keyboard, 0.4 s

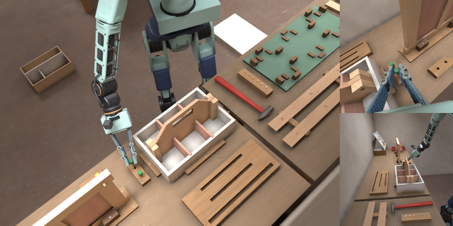R -246 993 431, 21 72 -66, -96 2 -29, 16. Base. Camera 1092, -9 84 53, 99 10 0

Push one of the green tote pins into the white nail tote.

> a14 r32 w27 i9 e23 l25 x16
